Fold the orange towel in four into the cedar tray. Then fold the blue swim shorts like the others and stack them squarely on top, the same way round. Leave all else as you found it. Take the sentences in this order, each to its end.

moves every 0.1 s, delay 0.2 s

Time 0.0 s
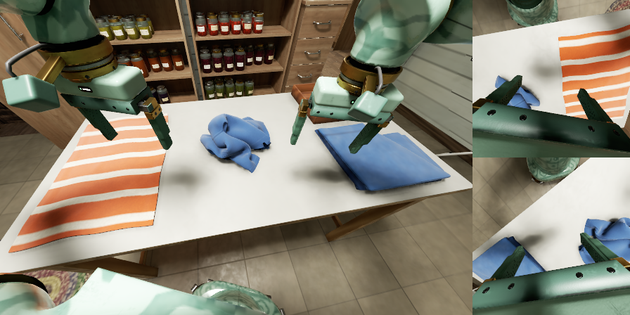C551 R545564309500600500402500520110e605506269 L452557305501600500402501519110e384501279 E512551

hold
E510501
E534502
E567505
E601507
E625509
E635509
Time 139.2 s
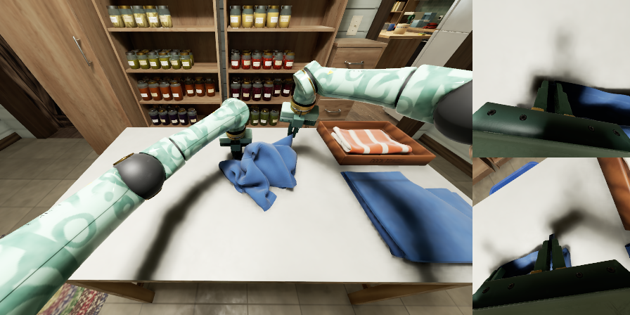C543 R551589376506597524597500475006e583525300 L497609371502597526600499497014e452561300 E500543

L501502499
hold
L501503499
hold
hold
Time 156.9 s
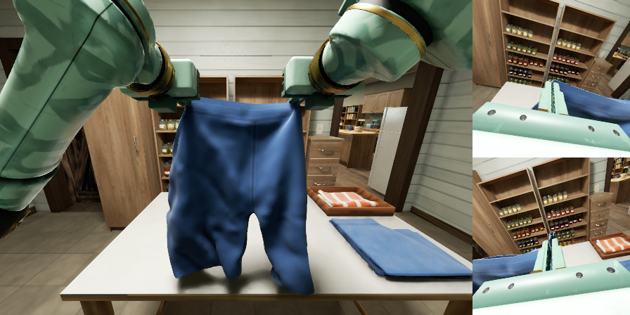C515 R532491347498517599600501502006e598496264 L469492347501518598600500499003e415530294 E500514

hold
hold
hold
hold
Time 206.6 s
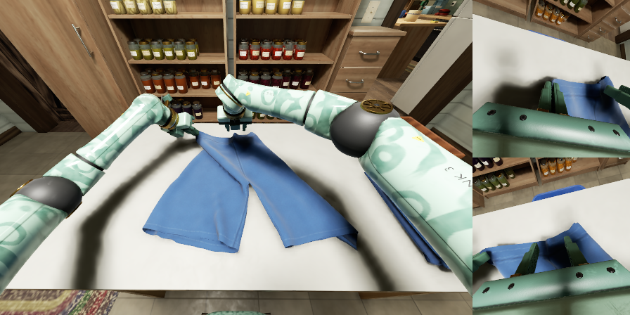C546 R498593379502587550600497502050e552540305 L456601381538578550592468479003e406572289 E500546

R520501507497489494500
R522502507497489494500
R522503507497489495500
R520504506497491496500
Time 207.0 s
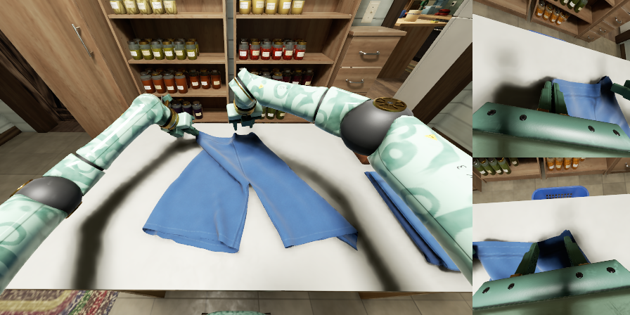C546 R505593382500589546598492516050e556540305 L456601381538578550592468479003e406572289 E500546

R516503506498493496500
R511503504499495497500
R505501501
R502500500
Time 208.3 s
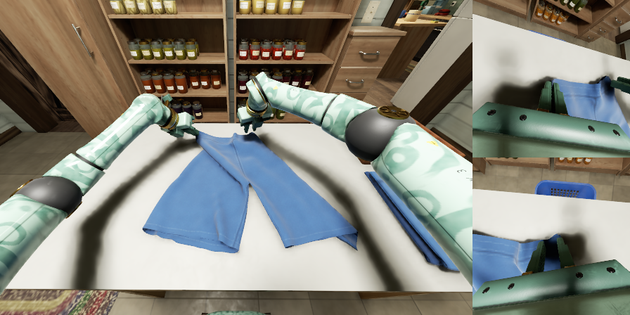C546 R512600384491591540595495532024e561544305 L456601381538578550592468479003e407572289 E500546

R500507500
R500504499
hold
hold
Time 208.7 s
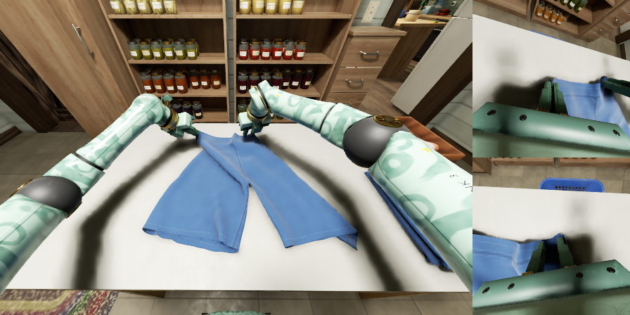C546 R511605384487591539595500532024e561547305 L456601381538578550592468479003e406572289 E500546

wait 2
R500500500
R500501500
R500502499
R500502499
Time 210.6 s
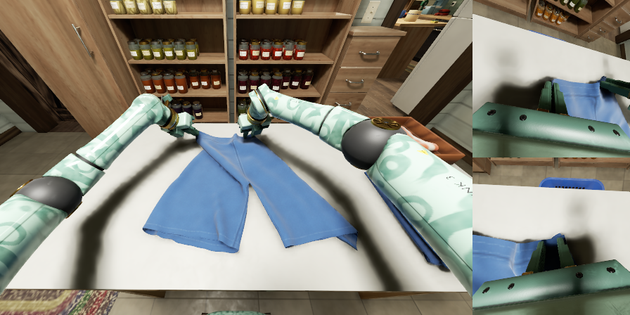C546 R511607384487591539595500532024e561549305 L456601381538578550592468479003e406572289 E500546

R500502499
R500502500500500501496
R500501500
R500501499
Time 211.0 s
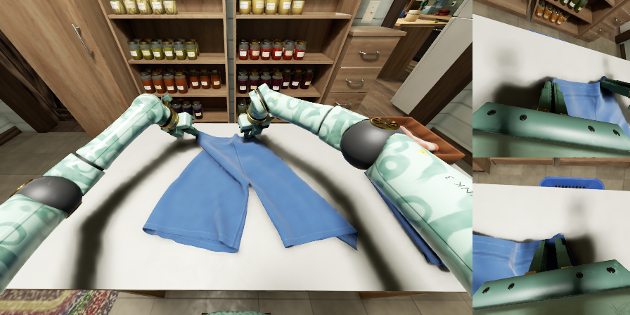C546 R511607384487591538595500532018e561549305 L456601381538578550592468479003e406572289 E500546

hold
R500502499500500500495
hold
hold
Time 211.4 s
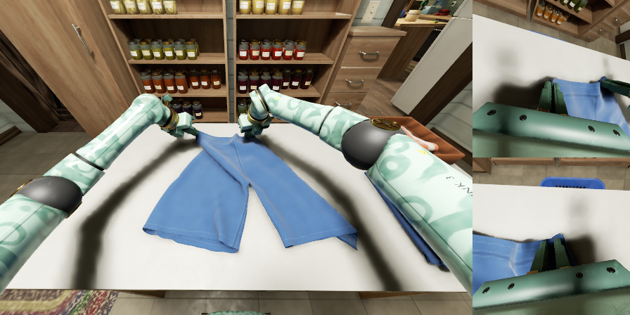C546 R511607384487591538595500532014e561549305 L456601381538578550592468479003e406572289 E500546

hold
R500501499500501500497
hold
R500502499499500500503
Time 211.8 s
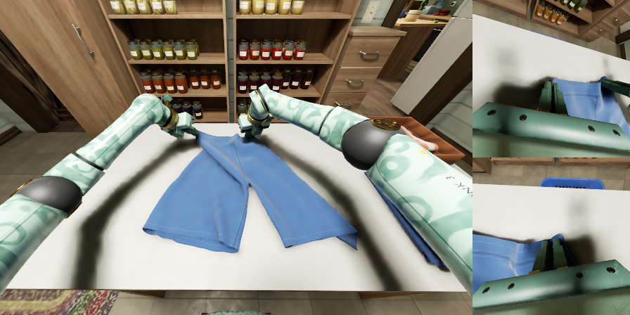C546 R511607384487591539595500532005e561549305 L456601381538578550592468479003e406572289 E500546

hold
R499502499500500500495
hold
hold
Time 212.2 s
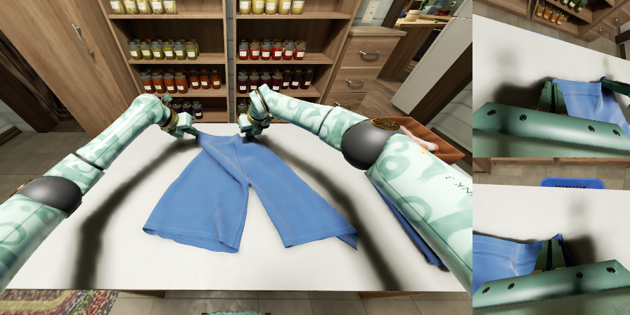C546 R511607384487591538595500531005e561549305 L456601381538578550592468479003e406572289 E500546

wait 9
R500497499
R500494499
R500489499
R500485498
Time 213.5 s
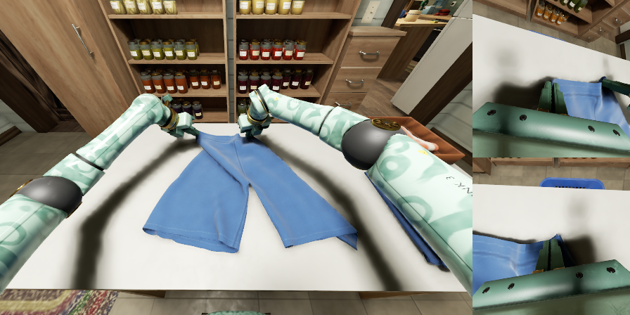C546 R511607384487591539595500531002e561549305 L456601381538578550592468479003e406572289 E500546

R500482498
R500483498
R500482498
R500483498
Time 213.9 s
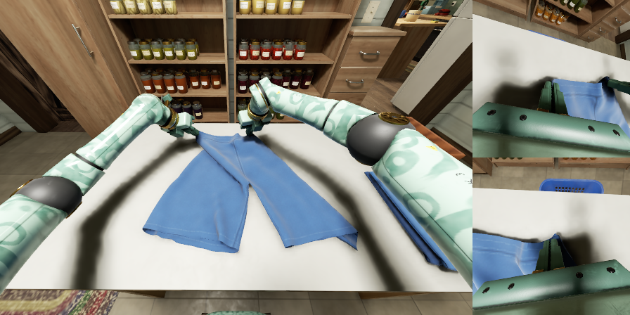C546 R511602384487591539595500531002e562545305 L456601381538578550592468479003e406572289 E500546

R500484498
R500486499
R500490499
R500492499
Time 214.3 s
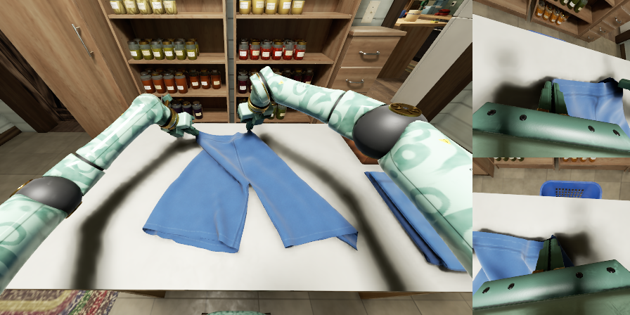C546 R511594383487591539595500531002e563542305 L456601381538578550592468479003e406572289 E500546

hold
hold
hold
hold
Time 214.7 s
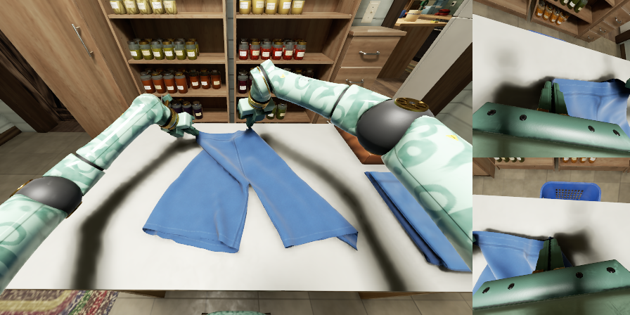C546 R511591383487591539595500531002e564540305 L456601381538578550592468479003e406572289 E500546

hold
R501496498502501500500 L501497498502499500500
R503493497505503500500 L502495498503499501500
R504489496509504500500 L503493496504498503500
R505486495511505500500 L505491495504497503500
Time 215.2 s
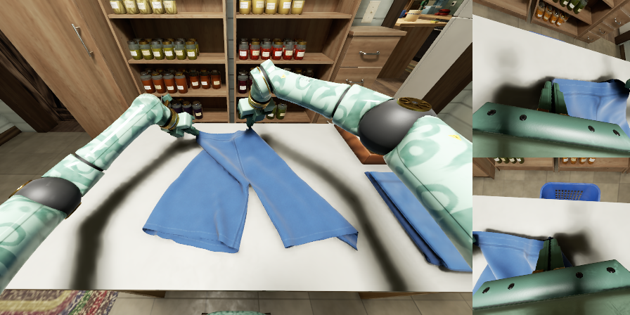C546 R511590383487591541595500530002e565540305 L456600381538577552593468479003e406572289 E500546

R506485494511506500500 L505490495505497503500
R505484493512506501500 L505489496505497504500
R505485493512506501500 L505489495505497504500
R505485494512506500500 L505489495505497503500
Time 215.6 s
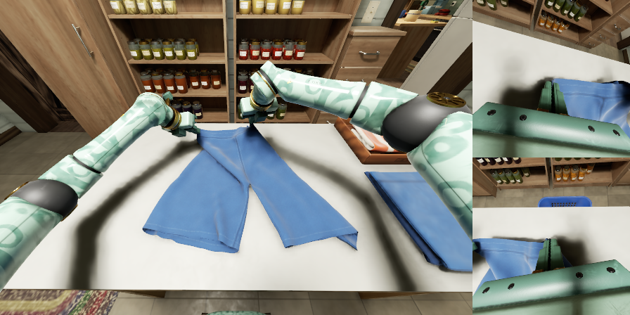C546 R513585381491583555597496523002e573537304 L458597379533575558595474481003e405573288 E500546

R505485494512506500500 L505490495505497503500
R505485494512506500500 L505490495505497504500
R505487495511505500500e507490497 L505490496505497503500
R504488496509505500500e504486497 L504491497504497503500
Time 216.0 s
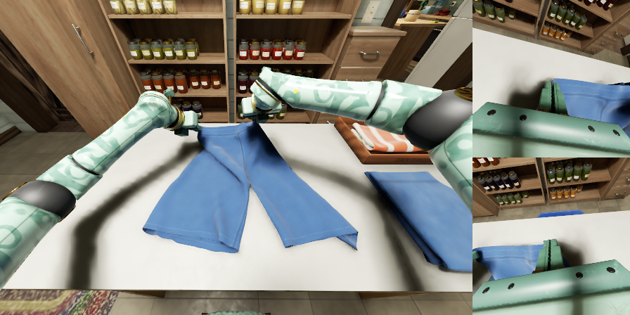C546 R515580379494573568599494515002e580535303 L460593378527572564596479483003e404573287 E500546

R503490496507504500500e501486498 L503494497503498502500
R502493497505503500500e499489499 L502495498502499502500
hold
L500499499501500500500
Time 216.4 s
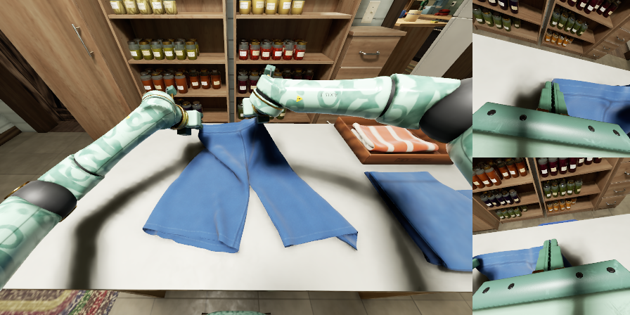C546 R517575377499563578600493507002e582530302 L462590377521569569598484485003e404573288 E500546

R500499499 L500500499
L500499499
R500499499501500500500
hold
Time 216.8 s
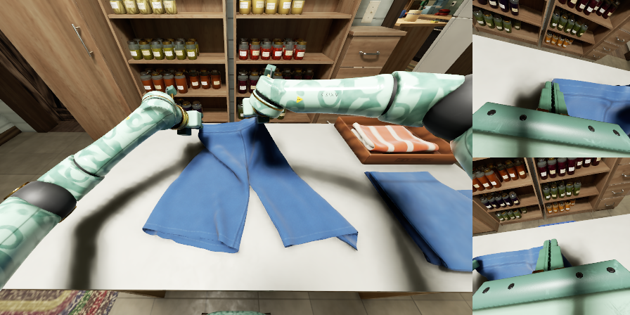C546 R517574377500562578600493506002e582529301 L462589376521569570598485485003e404573287 E500546

hold
L501499499
hold
hold
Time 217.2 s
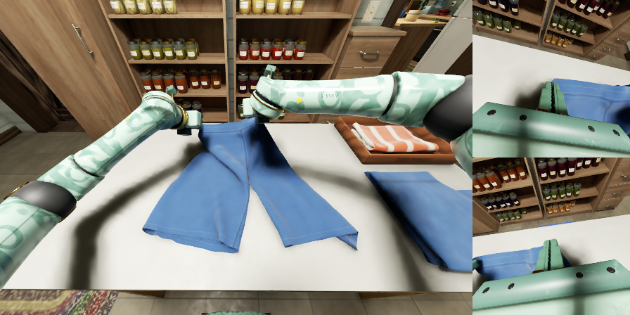C546 R517574376500562579600493506002e582529301 L462589376521569570598485485003e404573288 E500546

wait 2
R502499500 L501499500
R509499501498500500500 L507499501499500500500
R519499502496499500500 L515498502498500501500
R529500503494499499500 L523497503496499501500
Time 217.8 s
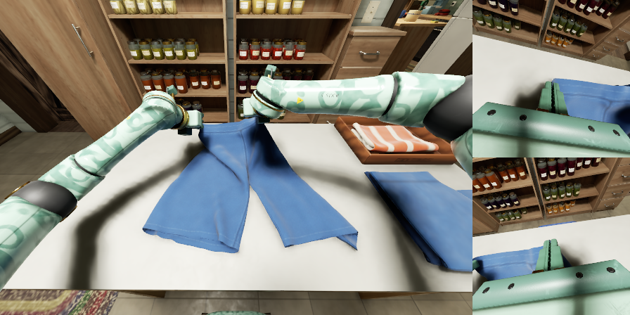C546 R518574377500562579600493506002e582529301 L463589376521569570598485485003e405573288 E500546

R535501504493499499500 L528497503496499501500
R534501505492499499500 L527497504495499501500
R530502505492499499500 L523498504495499501500
R524503504492499499500 L519498504495499501500
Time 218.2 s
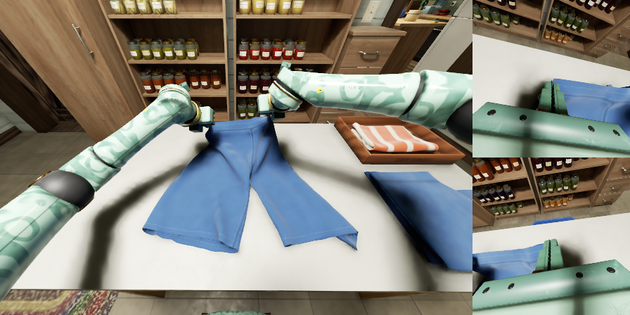C546 R530575378499569573599493508002e589529299 L472588378520573566598485487003e412571292 E500546

R520504504492499499500 L515499503496500501500
R514505504492499499500 L510498504496500501500
R509506504492499499500 L505500504495499502500
R502508504492499499500 L501502504495499502500
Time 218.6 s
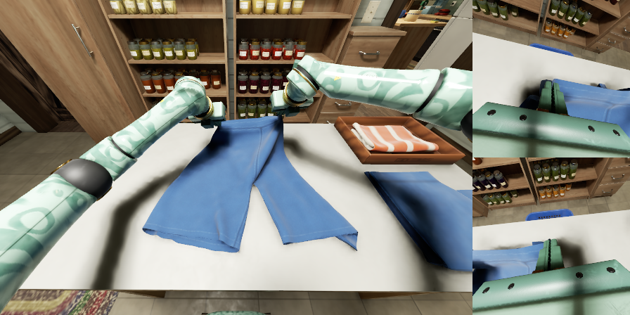C546 R539577381499577564599492510002e594529297 L480588380518577561598485489003e422567297 E500546

R497512504492499499500 L497505503496499501500
R492518503493499499500 L492510503496499501500
R488523503494499499500 L488514504496499501500
R486525503494498499500 L486516503495499502500
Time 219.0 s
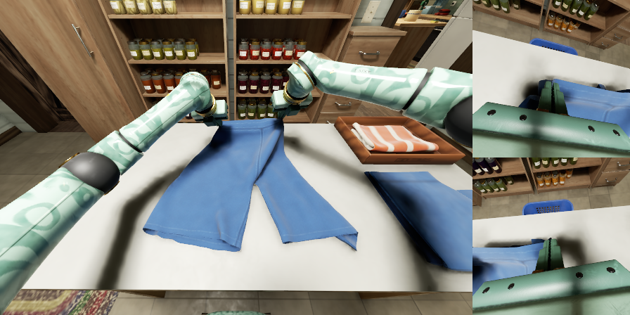C546 R540581383500584554599492513002e590530299 L480590382516582556599486491003e426564299 E500546

R485525503494498499500 L485516503495499502500
R485523502495499499500 L485514502496499502500
R485520502497500500500 L484512502496499502500
R484518501498500500500 L483511502496499502500
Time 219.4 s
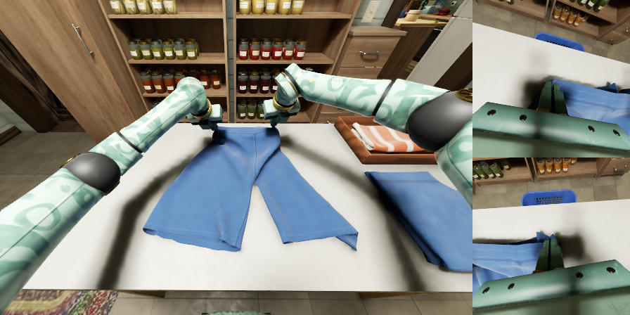C546 R534592384500589546598492516002e581535302 L474597384514586550599488493003e426565299 E500546

R482517502498500500500 L483510502496499502500
R483515501 L483508502497499502500
R484512501499500500500 L484506501497499502500
R488508500 L488504500498499502500
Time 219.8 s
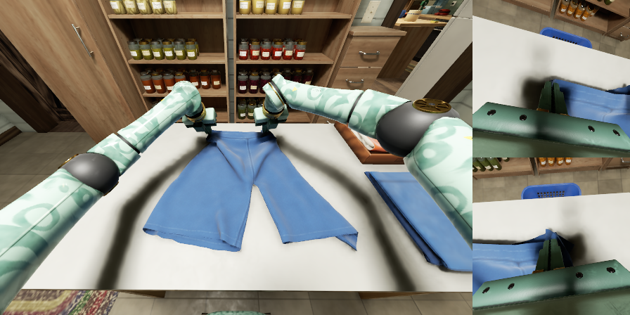C546 R527600385500590543598493516002e572540304 L467601385511589545599490496003e426565299 E500546

R492505500 L492503500498499501500
R496502500500500500500 L495501500
hold
L500499499
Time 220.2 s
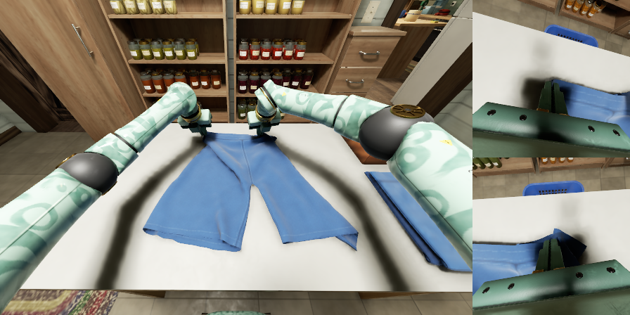C546 R522603385500591542598493516002e566542305 L462604385509590542600492497003e425565299 E500546

hold
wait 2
R500500499500500500528
hold
hold
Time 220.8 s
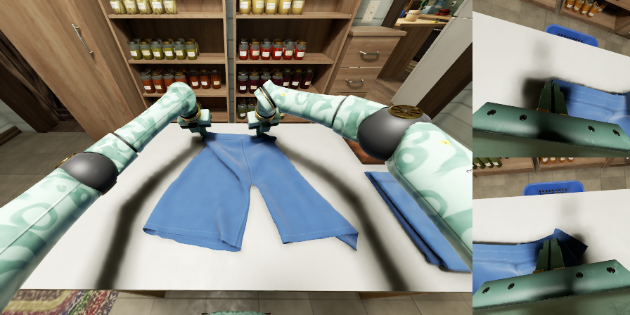C546 R522603385500591542598493516002e566543305 L462603385509590542600492497003e425565299 E500546

hold
hold
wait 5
R501492499500503501503
R503485498500506503509
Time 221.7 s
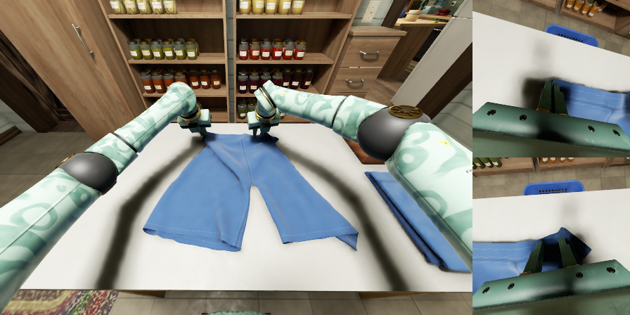C546 R522604385500591542598493516030e566543305 L462603385509590542600492497003e425565299 E500546

R505480498500509504500
R506479498500511505500
R507486497500513504500
R509494497500514502500
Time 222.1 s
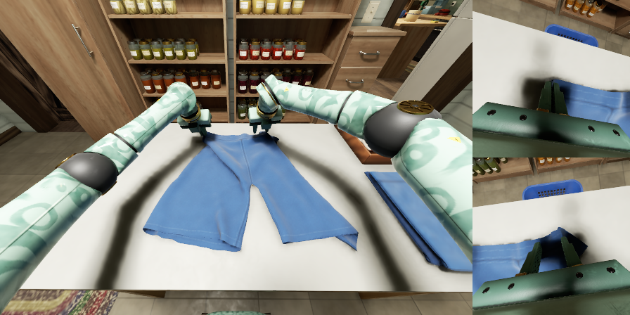C546 R523600385500591542599495510039e568540305 L462603385509590542600492497003e425565299 E500546

R510499496499515501500
R511499497498515500503
R512500497498514500500
R512501497498514500500
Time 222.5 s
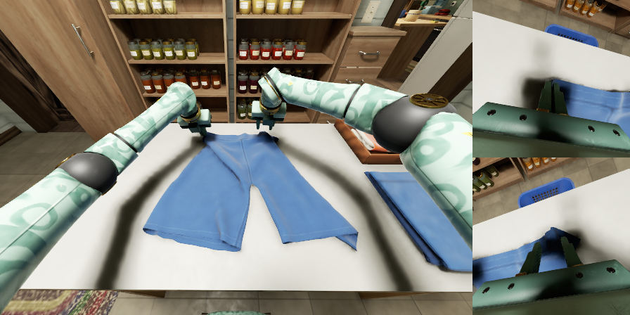C546 R526595384503591542600500491039e569538305 L462603385509590542600492497003e425565299 E500546

R514501497499515500500
R515501497499514500500
R515501497499513500500
R513501497499511500500
